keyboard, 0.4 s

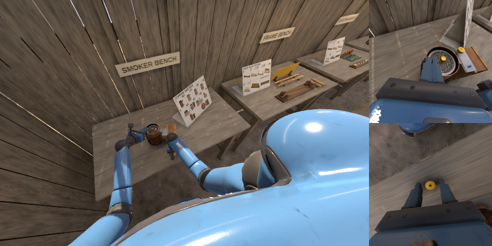R -78 881 390, 0 100 0, -98 0 -21, 44. L -279 716 494, 26 50 83, 95 0 -30, 3. Base. Head -25 52. Camera 904, 0 79 61, 100 0 0

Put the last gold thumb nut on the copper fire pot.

R> f4 x40 L> z3
